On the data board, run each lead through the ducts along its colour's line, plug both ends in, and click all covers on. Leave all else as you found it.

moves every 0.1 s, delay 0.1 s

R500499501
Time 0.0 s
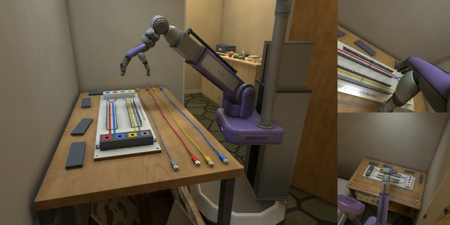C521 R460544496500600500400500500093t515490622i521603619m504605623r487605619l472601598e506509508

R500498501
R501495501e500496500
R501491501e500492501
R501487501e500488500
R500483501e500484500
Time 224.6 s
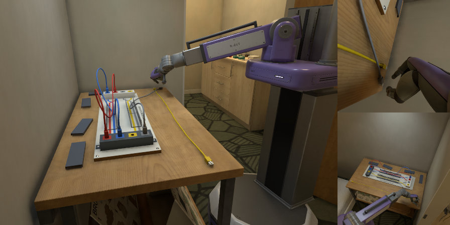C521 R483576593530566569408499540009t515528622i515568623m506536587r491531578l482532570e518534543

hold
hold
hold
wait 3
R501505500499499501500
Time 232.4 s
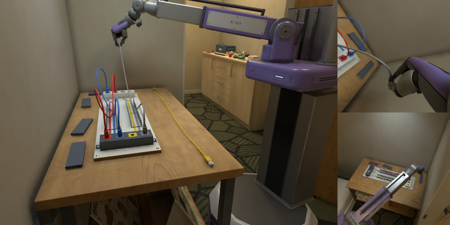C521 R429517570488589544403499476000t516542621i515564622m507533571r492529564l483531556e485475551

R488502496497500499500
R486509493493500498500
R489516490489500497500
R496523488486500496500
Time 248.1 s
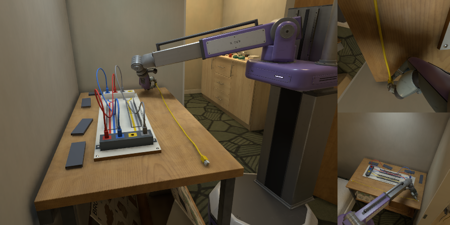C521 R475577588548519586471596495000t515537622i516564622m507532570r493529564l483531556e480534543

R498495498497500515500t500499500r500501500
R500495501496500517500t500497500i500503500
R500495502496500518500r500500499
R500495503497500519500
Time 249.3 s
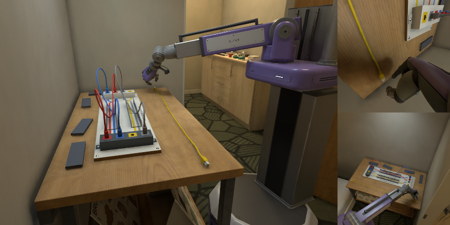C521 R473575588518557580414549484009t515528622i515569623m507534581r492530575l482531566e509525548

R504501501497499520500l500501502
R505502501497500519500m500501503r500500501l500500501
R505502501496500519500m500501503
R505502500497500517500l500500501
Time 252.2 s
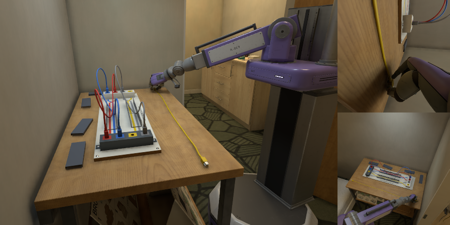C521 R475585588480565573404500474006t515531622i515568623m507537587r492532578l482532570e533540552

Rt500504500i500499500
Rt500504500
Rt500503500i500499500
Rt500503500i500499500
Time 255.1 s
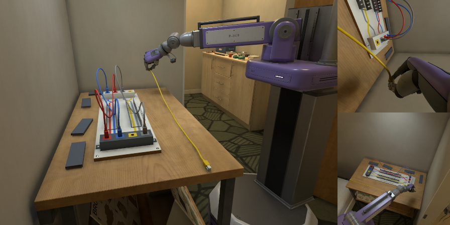C521 R469549571483573566403501475000t515541621i516564622m507533571r492529564l483531557e528510541

R489452475494500499500
R481458475492499498500
R471464475488498496500
R463473477485497495500t502516493m500500499
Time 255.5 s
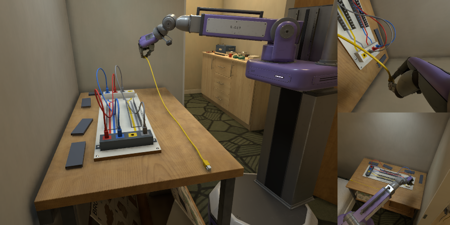C521 R463530560485580558404500474000t515541621i516564622m507532571r492529564l483531557e523493536

R457483479484496495500
R456492482483496495500
R460499486482496495500
R466504490481497495500
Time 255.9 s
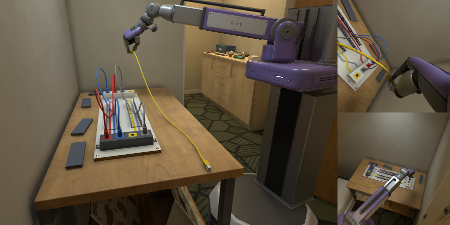C521 R446525551489592538405502469000t515541621i516564622m507533570r492529564l483531557e503481538

R473508493481498496500
R484512497482500496500
R494516501482501495500
R502519504482502495500
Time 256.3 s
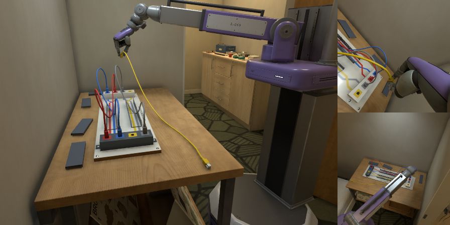C521 R436529547496599512406500467000t515541621i516564622m507533570r492529564l483531557e489481546

R507521506481503495500
R509522507482504495500
R510523507482504494500
R510524507482503494500
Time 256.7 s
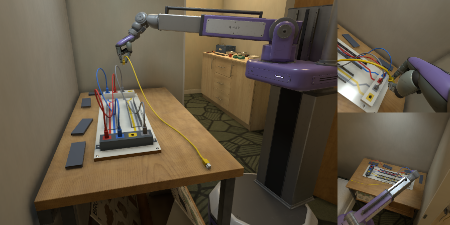C521 R439538548503599486404499471000t515541621i516564622m507533570r492529564l483531557e487490557

R510524506482503495500
R509526505482503495500
R507529503482502495500
R505532501482502495500
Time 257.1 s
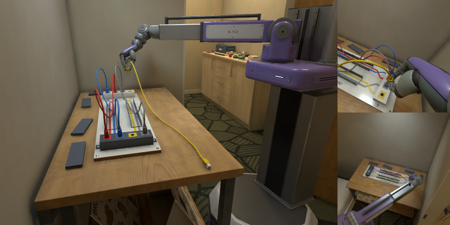C521 R443549549510591461403500475000t515541621i516564622m507533570r492529564l483531557e487502568

R503535498482502496500
R502534498483501497500
R502531498485501497500
R502523498488501497500
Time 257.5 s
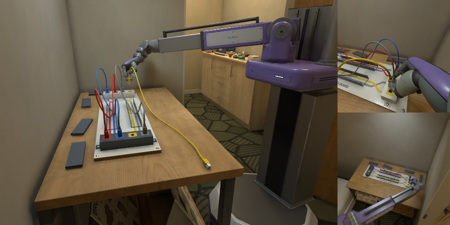C521 R444562548513578439403499477000t515541621i516564622m507533570r492529564l483531557e486520577

R502514499492501498500
R501506500
R501502500499500500500
R501500499
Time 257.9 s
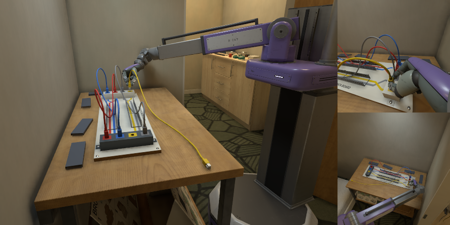C521 R444568548514571432402499478000t515541621i516564622m507533570r492529564l483531557e486530580

hold
hold
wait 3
R501500500499501499500
R501502500498501499500
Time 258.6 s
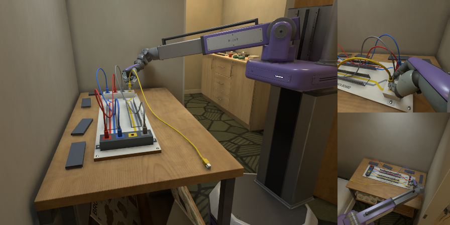C521 R444568548515571432402499478000t515541621i516564622m507533570r492529564l483531557e486530580

R501502500498501499500
R501502500499501499500
R501502500t503516493
R500503500
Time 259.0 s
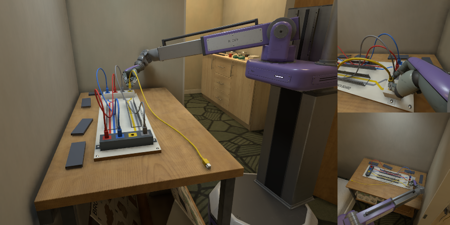C521 R445569548515570430402501480000t515541621i516564622m507533570r492529564l483531557e486532580

R500503500
R500503500
R501502500
hold
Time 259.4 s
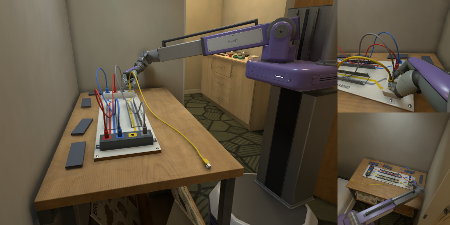C521 R444571548515570430402501480000t516541621i516564622m507533570r492529564l483531557e486533580

hold
hold
hold
R501502499
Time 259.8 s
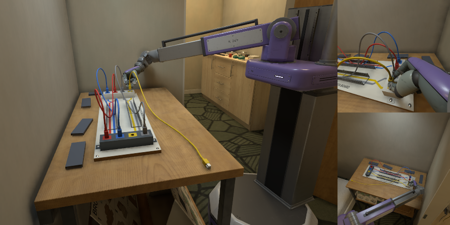C521 R445571548515570430402500480000t516541621i516564622m507533570r492529564l483531557e486533580

R500505499t503524488i504473491r500500499
R500507500t504528484i505468487
R500507500t504529484i505468487
R501508499i503467486
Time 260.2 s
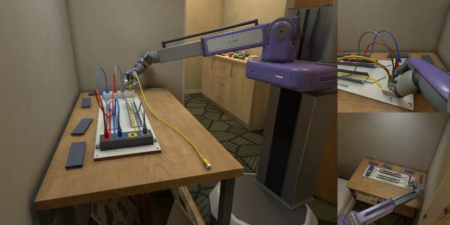C521 R445573548515570430402500480000t517541621i519563623m507533570r492529564l483531557e486535580

R501509499t504530483
R501510499
R501510500
R501511499t502531482i505468487
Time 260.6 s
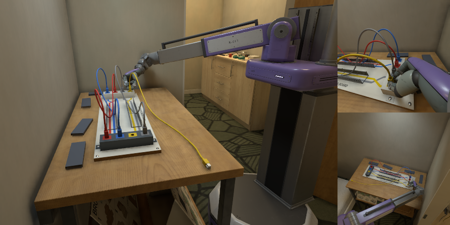C521 R444574548514569429402500480000t518541621i516563622m507533570r492529564l483531557e486536581

R501512499
hold
hold
hold
R500505499t500516492i502482495r500500499
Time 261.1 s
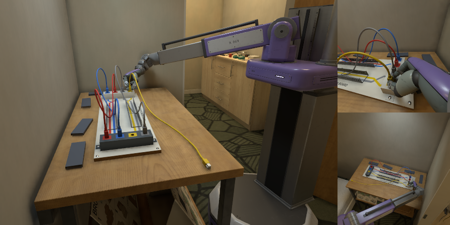C521 R445575548514569429402499480000t520543621i517564623m507533570r492529564l483531557e486537581

R500500499t499500500i500499500r500499500l500499500
R500498498t500499500i500501500r499500500l500500499
R500497498r500501500l500501500
R500497499t501500499i500501500r500501500l500501500
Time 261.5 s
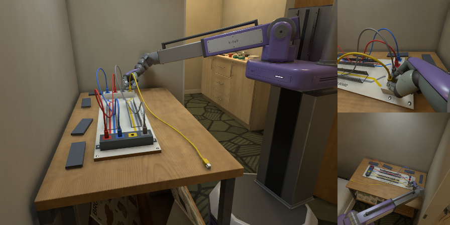C521 R445574548514570430402500480000t519540621i517565623m507533570r492528565l483531556e486536581

Rt501500499
Rt501498499i500503500
R501498500
R500495501502500501500t501498500
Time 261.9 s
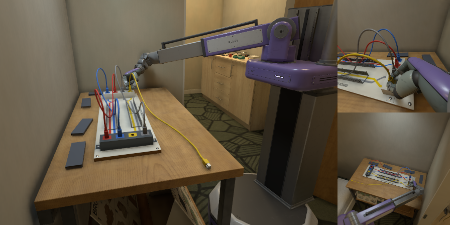C521 R445574548515570430402501480000t520538621i517567623m507533570r492529565l483531556e486536580

R500490502506500502500t499497501i499500500m500500504r500500502l500500502
R500484504511500502500t497494501i499498500m500502509r500501507l500499506
R502478507514500503500t496494501l500500510
R512472511513499503500i499497500m500503509r499502508l500501507
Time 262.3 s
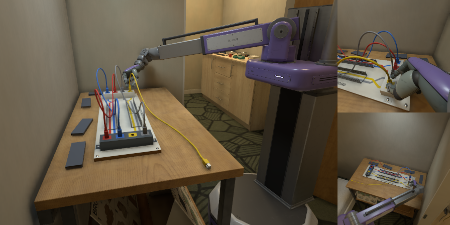C521 R444569549513577438402500480001t518534621i516567623m507533576r492530569l482531560e486530579

R525467513510498503500t498497501m499502508r499501503l500500506
R535464514508498502500m499502507r499501503l500500505
R540463512506498501500t499499500r500501503l500500504
R541465501504498500500m500501503
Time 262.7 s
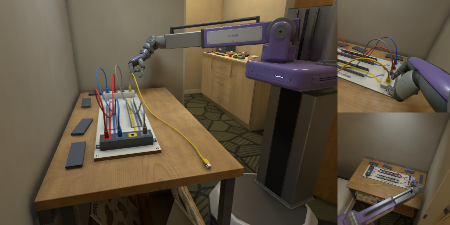C521 R455556555511586450402499478005t516530622i516565623m506536585r491531575l482531567e496515578

R539469486502498500500r500500502l500501502
R531478468l500501502
R523486454499499500500
R516492446497500499500
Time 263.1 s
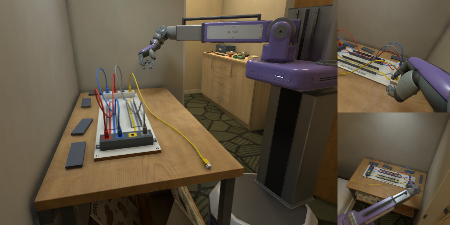C521 R469545548511587453403500476006t515530622i516565623m506537587r491532578l482532570e511503572

R513495444496500499500
R511496445496500499500
R511496445497500499500
R511496446497501499500
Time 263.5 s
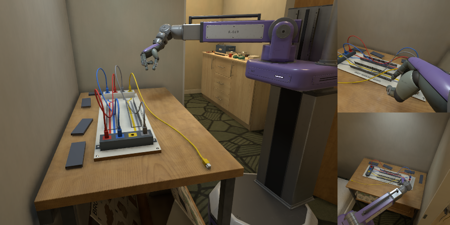C521 R474543525512585449403500477006t515530622i516565623m506537587r491532578l482532570e517502554

R512497445496501499500
R513498446
R513499446497500500500
R507500445
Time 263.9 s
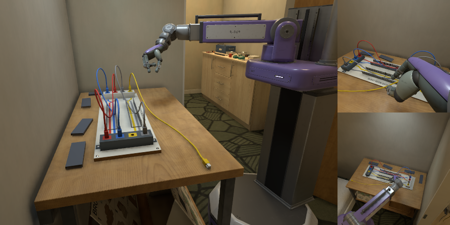C521 R479542502513583446403500477006t515530622i516565623m506537587r491532578l482532570e523502536

R500501445
R497503445
R498505445
R501506445
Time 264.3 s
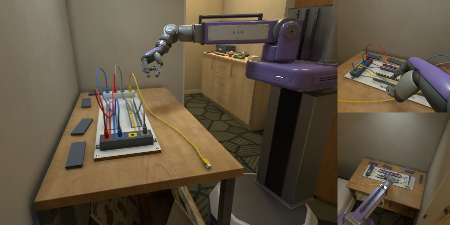C521 R480543478513582445403500477006t515530622i516565623m506537587r491532578l482532570e525503517

R504507445501501501500
R507508445
R509509445501500501500
R512509447502499500500
